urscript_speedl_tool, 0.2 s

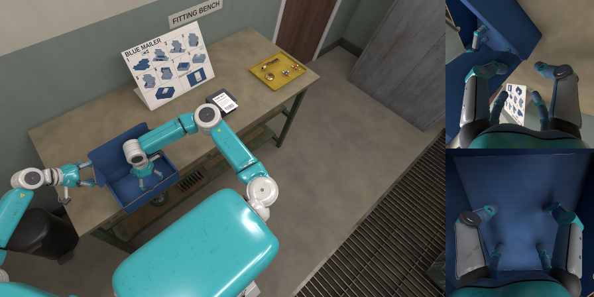R -290 965 435, 0 100 -1, -11 -1 -99, 92, tips 0 -53 123, 54 0 123, 0 53 123, -52 0 123. L -462 857 399, 55 71 45, -55 71 -45, 65, tips 0 39 123, 34 0 122, 0 -39 123, -39 0 123. Base. Camera 1820, 3 85 52, 100 -3 0

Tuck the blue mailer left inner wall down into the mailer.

speedl(in_tool([0.000, 0.000, 0.000, 0.00, 0.00, 0.00]), a=5) # right
rq_move(70) # right
set_thumb([0.000, 0.000, 0.000]) # right
set_index([0.000, 0.000, 0.000]) # right
set_middle([0.000, 0.000, 0.000]) # right
set_ring([0.000, 0.000, 0.000]) # right
speedl(in_tool([0.011, -0.013, 0.018, -0.02, -0.01, 0.00]), a=5) # left
rq_move(123) # left
set_thumb([0.000, 0.000, 0.000]) # left
set_index([0.005, 0.000, 0.001]) # left
set_middle([0.000, 0.000, 0.000]) # left
set_ring([0.000, 0.000, 0.000]) # left
set_base([0.000, 0.000, 0.00])
